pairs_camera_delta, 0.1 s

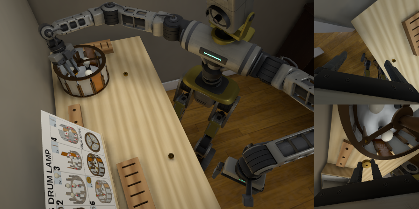R -397 -159 1046, 29 70 66, 49 -70 52, 24. L 248 260 720, -4 58 81, -89 -38 23, 110. Base. Camera 969, 4 -58 -81

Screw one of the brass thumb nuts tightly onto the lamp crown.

R: position x=-31 y=-21 z=+20 rotation rx=+0.1 ry=-2.0 rz=-2.8 grip=-24 | L: position x=+0 y=+0 z=+0 | base forward=+0 left=+0 turn_left=+0.0
